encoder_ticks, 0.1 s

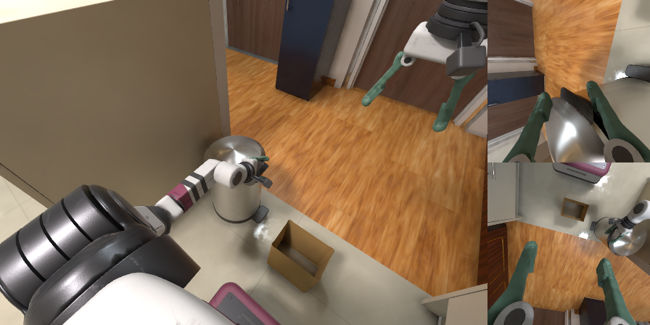R joints 111 4 9 -156 114 -157, 527 27 393, 0 0 -100, 0 100 0, 100. L joints 8 28 77 -141 33 -82, 544 305 0, 81 -5 -59, -57 -33 -75, 60. Torso joints 344. Camera 111 49 609, 51 41 -75, 63 -78 0
3315,2094,2154,270,3349,266,100,2140,2363,2924,438,2424,1114,60,344

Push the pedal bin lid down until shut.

3314,2094,2156,270,3350,267,100,2142,2357,2919,421,2422,1114,60,344
